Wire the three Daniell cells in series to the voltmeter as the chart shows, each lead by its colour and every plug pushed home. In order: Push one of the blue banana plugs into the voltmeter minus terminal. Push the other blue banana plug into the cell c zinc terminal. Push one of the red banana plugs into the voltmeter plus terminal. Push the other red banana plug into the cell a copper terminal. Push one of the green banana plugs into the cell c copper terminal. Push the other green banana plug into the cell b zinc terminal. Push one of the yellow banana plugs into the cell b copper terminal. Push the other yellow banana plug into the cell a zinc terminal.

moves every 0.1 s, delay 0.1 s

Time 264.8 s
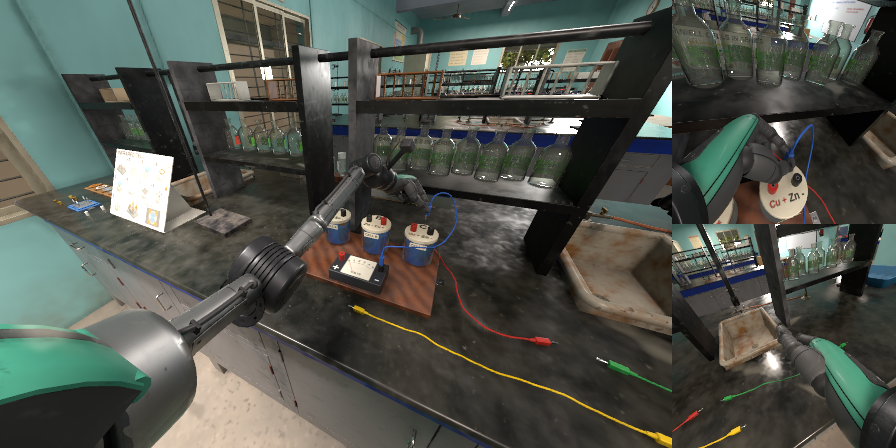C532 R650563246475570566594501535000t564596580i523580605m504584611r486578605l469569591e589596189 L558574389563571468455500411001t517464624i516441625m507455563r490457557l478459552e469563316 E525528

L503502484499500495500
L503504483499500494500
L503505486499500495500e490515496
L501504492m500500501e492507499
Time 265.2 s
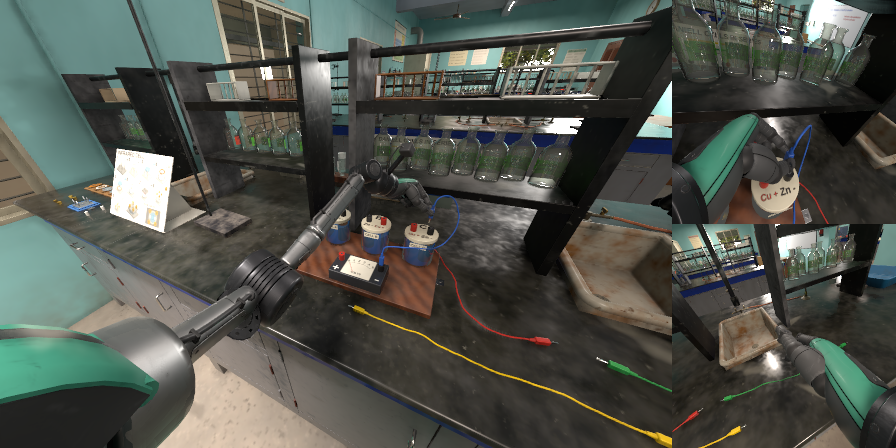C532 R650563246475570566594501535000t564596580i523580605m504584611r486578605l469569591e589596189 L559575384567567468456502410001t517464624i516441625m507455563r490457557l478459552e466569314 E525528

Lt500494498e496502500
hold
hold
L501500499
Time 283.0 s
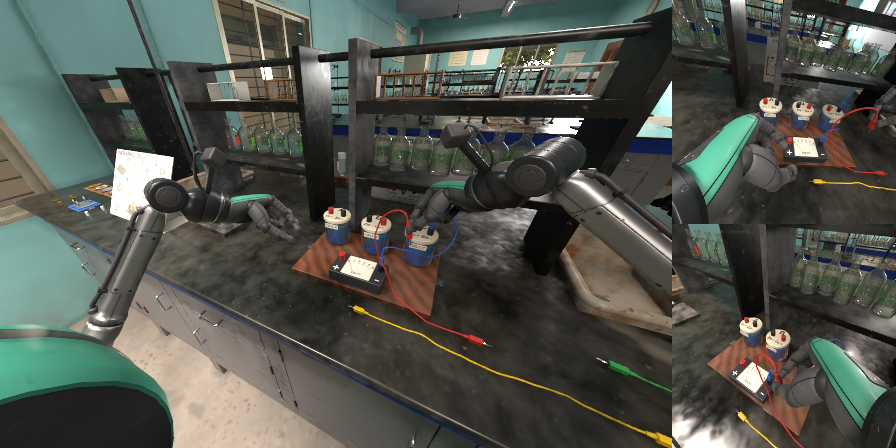C532 R531563346447584510520501598000t518536624i516558626m507545563r490543556l478541551e595561252 L472565349570571487481500402016t515475624i515431626m506456574r490460566l478461560e402590278 E525528

R469525543503501505500e468506522
R469525542503501505500e465506521
R469526542502501505500e463503520
R470525540502501506500
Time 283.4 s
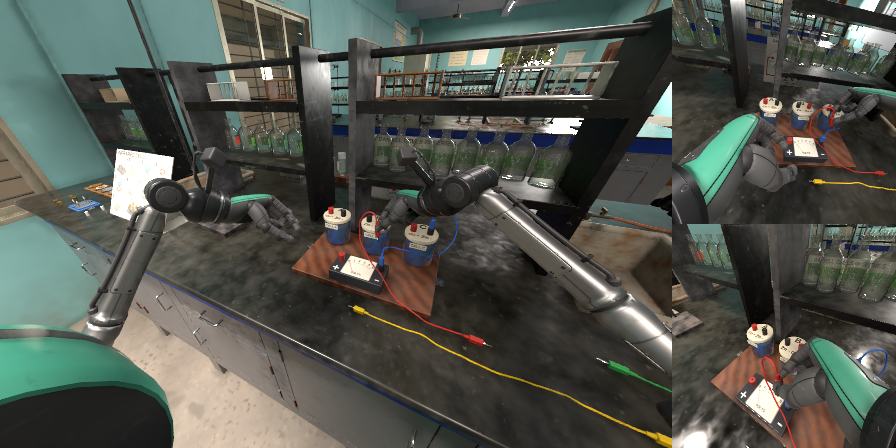C532 R518573363441580511519501598000t517536624i516558625m507545563r490543556l478541551e582563262 L472565349570571487481500402016t515475624i515431626m506456574r490460566l478461560e402590278 E525528

R472526537502501506500
R478526530502501506500e470497512
R484526522502501505500e481494508
R493523513503501505500e493496503
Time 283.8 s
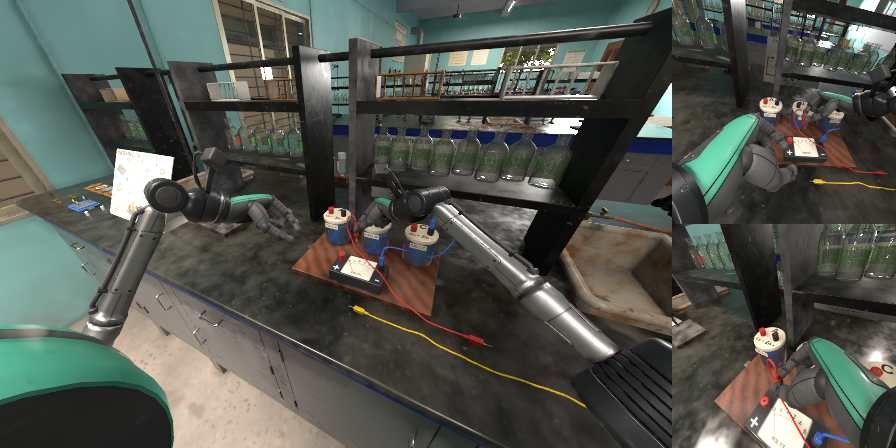C532 R508583377434574512520501598000t517536624i516558625m507545563r490543556l478541551e568563269 L472565349570570487481500402016t515475624i515431626m506456574r490460566l478461560e402590278 E525528

R498520505502501504500e500501500
R501512501501501503500e503502498
R501505500t500510497i502489496m500500499
Rt499506499i501493498
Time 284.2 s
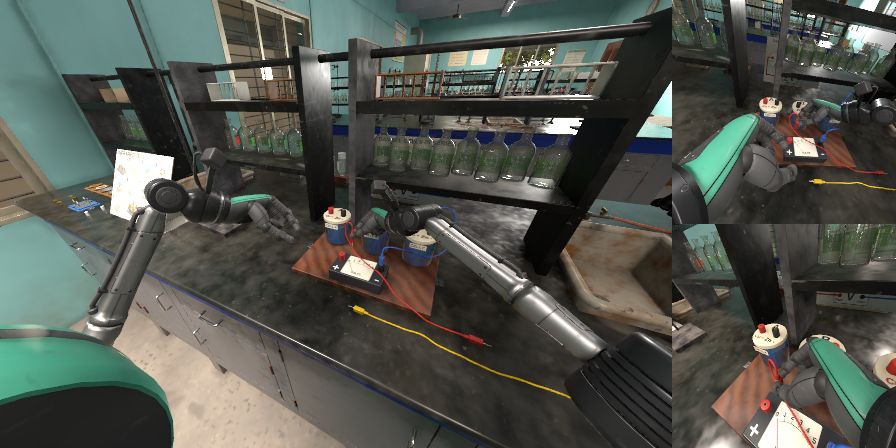C532 R506590380431571514520501598000t517536624i516558625m507545563r490543556l478541551e566562270 L472565349570570487481500402016t515475624i515431626m506456574r490460566l478461560e402590278 E525528

Rm500500501
Rt500507498
Rr500500501
R498499498501500500500
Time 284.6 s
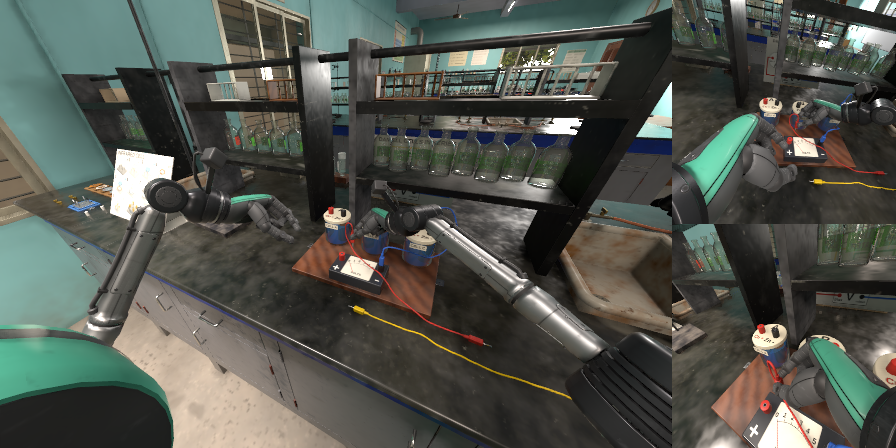C532 R506590380431571514521500598001t516535624i516558626m507545564r490543556l478541551e566562270 L472565349570570487481500402016t515475624i515431626m506456574r490460566l478461560e402590278 E525528

R492499495e506498499
R487499491502500499500e508497499
R483498489502500499500e507499498
R484500489502500500500e504502497
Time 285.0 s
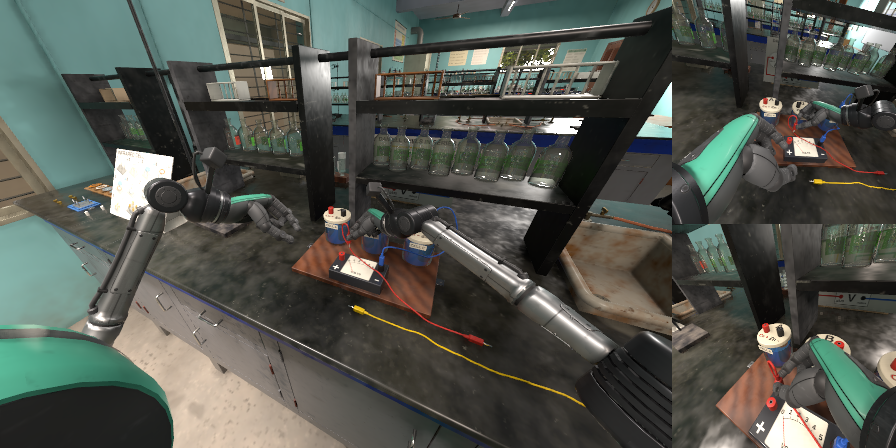C532 R502589377431571516521498598001t516535624i516558626m507545564r490543557l478541551e568561269 L472565349570570487481500402016t515475624i515431626m506456574r490460566l478461560e402590278 E525528

R488503492
R492504495501499500500
hold
hold
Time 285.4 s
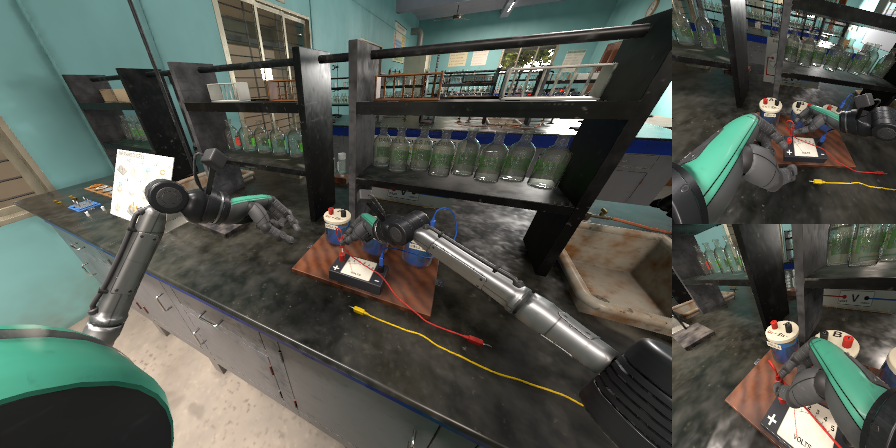C532 R498591375431571517520497598001t516535624i516558626m507545564r490543557l478541551e569563268 L472565349570570487481500402016t515475624i515431626m506456574r490460566l478461560e402590278 E525528

hold
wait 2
R500501499
R500503499
R500504499
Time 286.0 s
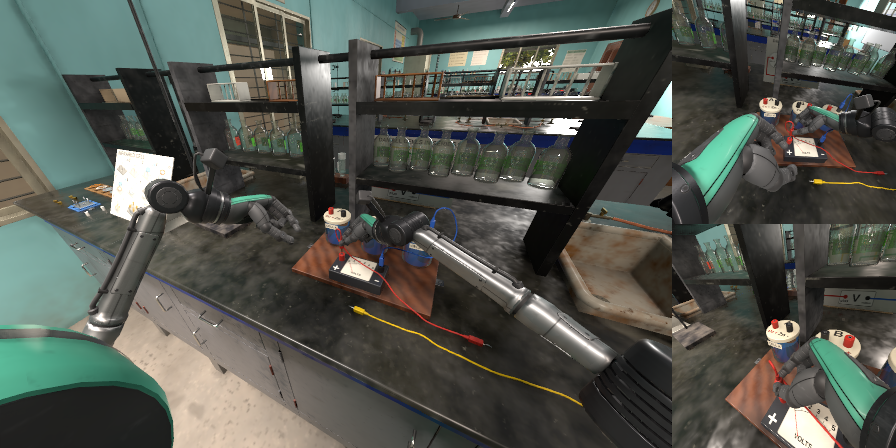C532 R498591374431571517520497598001t516535624i516558626m507545564r490543557l478541551e569563268 L472565349570570487481500402016t515475624i515431626m506456574r490460566l478461560e402590278 E525528

R500504500
R500504500
R500504500
hold
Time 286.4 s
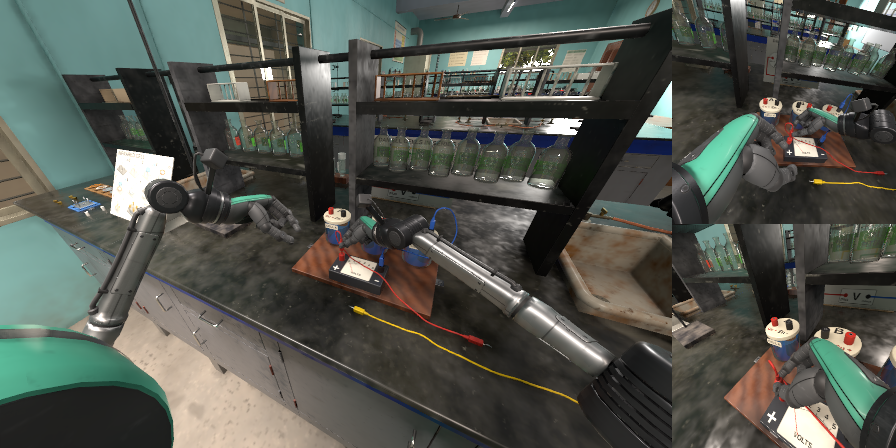C532 R498593374431571517520497598001t516535624i516558626m507545564r490543557l478541551e569564268 L472565349570570487481500402016t515475624i515431626m506456574r490460566l478461560e402590278 E525528

hold
R500501499500501500500
hold
R500501500
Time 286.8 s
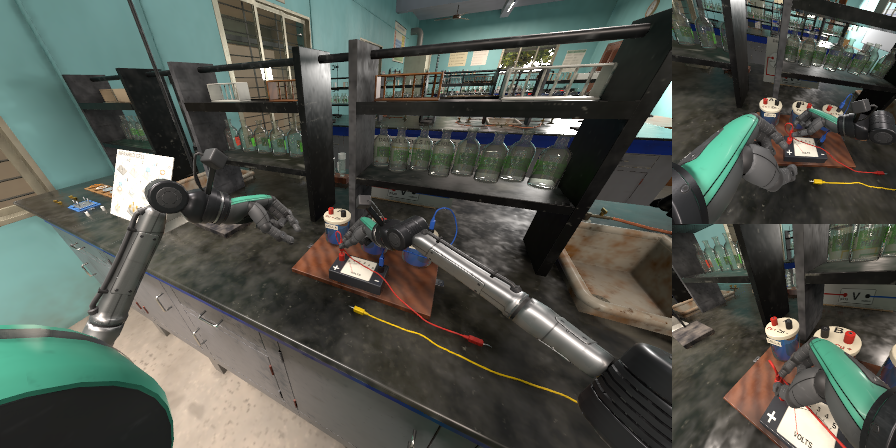C532 R498593374431571517521496598001t516536624i516558626m507545564r490543557l478541551e569564268 L472565349570570487481500402016t515475624i515431626m506456574r490460566l478461560e402590278 E525528

Rt499509497i501491497
Rt500513496i503486495
R500501500t501520492i504479491
R500502499t502526489i505474488
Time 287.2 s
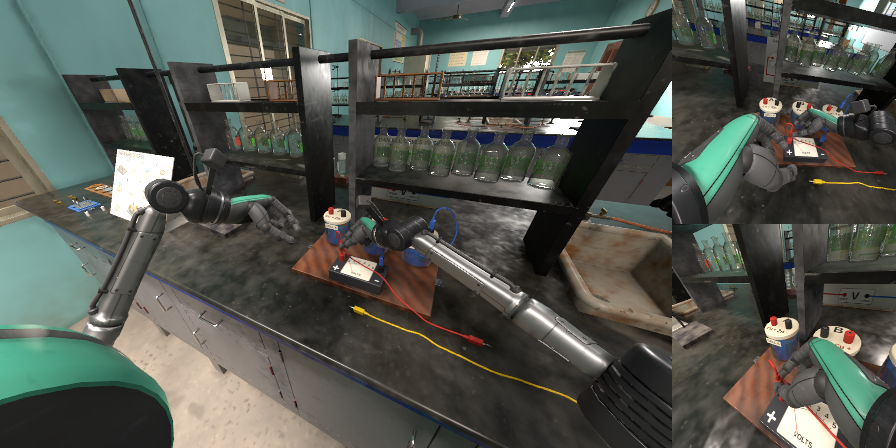C532 R498594374431571517521497598000t516536624i517558626m507545564r490543557l478541551e569564268 L472565349570570487481500402016t515475624i515431626m506456574r490460566l478461560e402590278 E525528

R500504499t501520492i502479491m500500499r499500499
R500506500
R500507500t502522491i502476489
R501507501t501524490i497473487
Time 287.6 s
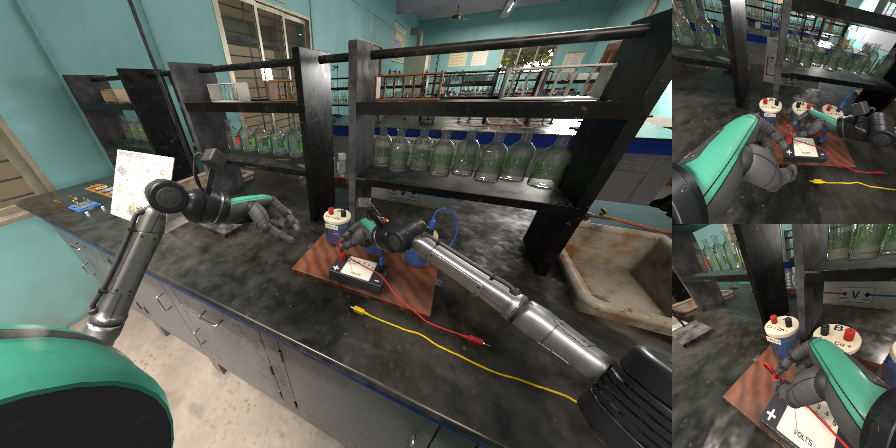C532 R498595374431570517521497598000t517537624i524557626m507545563r490543556l478541551e569565268 L472565349570570487481500402016t515475624i515431626m506456574r490460566l478461560e402590278 E525528

R501508501t502526488i500470484
R501508501i504471485
R501509500t504527488
R502511500
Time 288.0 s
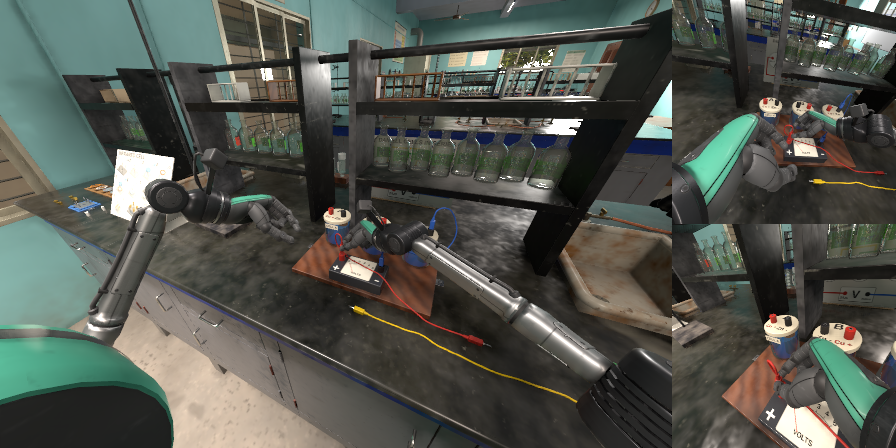C532 R498596374431570518521496598000t516537624i517557625m507545563r489543556l478541551e569566268 L472565349570570487481500402016t515475624i515431626m506456574r490460566l478461560e402590278 E525528

R502512500
R501513501
R501514501
R501515500
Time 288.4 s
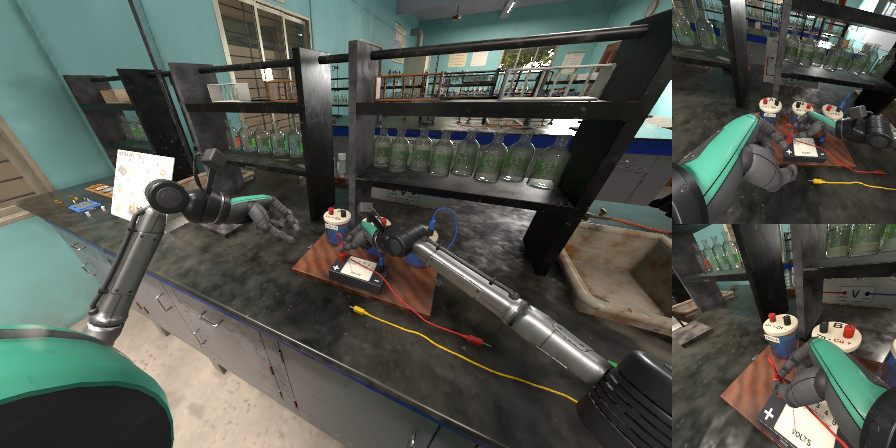C532 R499597375431570518521496598000t519537624i517557625m507545563r489543556l478541551e569566268 L472565349570570487481500402016t515475624i515431626m506456574r490460566l478461560e402590279 E525528

R501511500499500499500t499528487i505473486
hold
Rt497527487
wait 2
R501508501
R501504501t497523491i505476489
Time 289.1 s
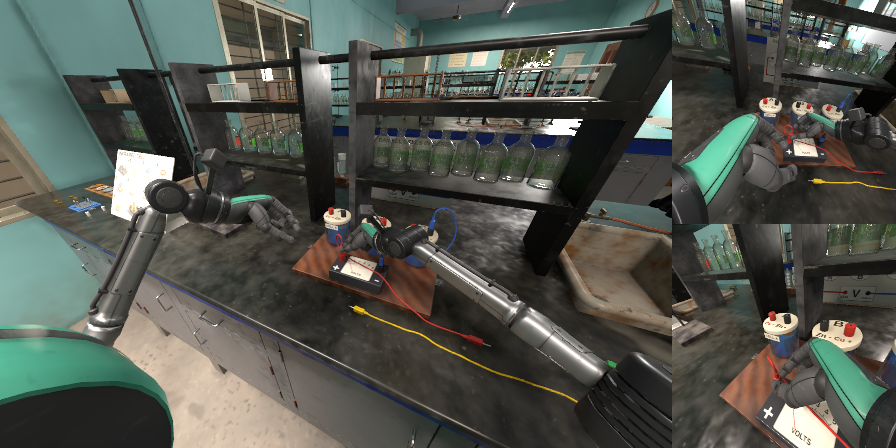C532 R499598375431570518521495598000t520537624i516557625m507545563r489543556l478541551e569567268 L472565349570570487481500402016t515475624i515431626m506456574r490460566l478461560e402590279 E525528

R501503501t498510497i502489497
R501502500t501500500i500501500
R501502500t501500500
Rt500499499i500502499
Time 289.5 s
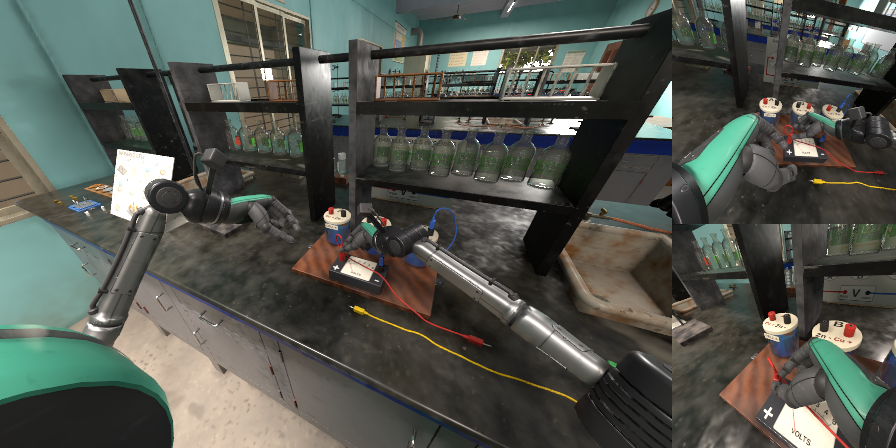C532 R499597374431570517521496598001t520535624i516558626m507545563r489543556l478541551e569566267 L472565349570570487481500402016t515475624i515431626m506456574r490460566l478461560e402590278 E525528

Rt499499499
Rt499497500i499505500m500500501r500500501
R500499500t496491500i499508500m500501504r500498504l500499504
Rt495491500i499507500m500499507r500499503l500499503
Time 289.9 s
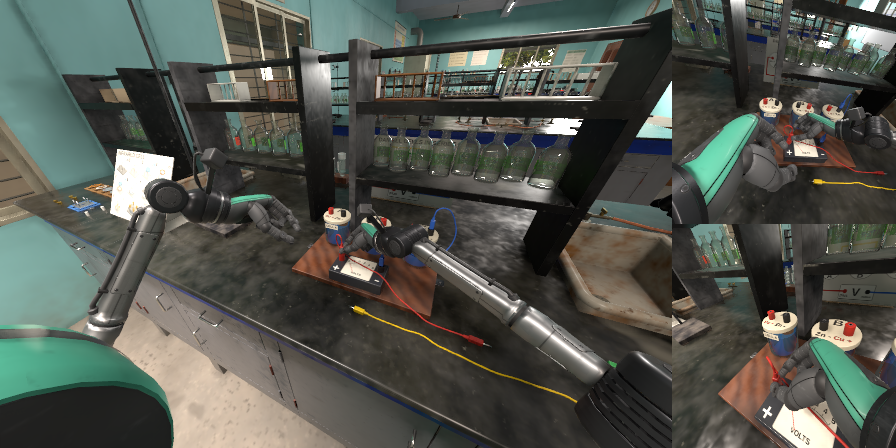C532 R499598374431571517521496598005t520533624i516560625m507545563r490543557l478541551e569566267 L472565349570570487481500402016t515475624i515431626m506456574r490460566l478461560e402590278 E525528

Rt496495500m500499504r501497504l501498505
Ri500502501m500498505r501498504l501499504
R500499500m499499504l501499504
R505492498r500500502
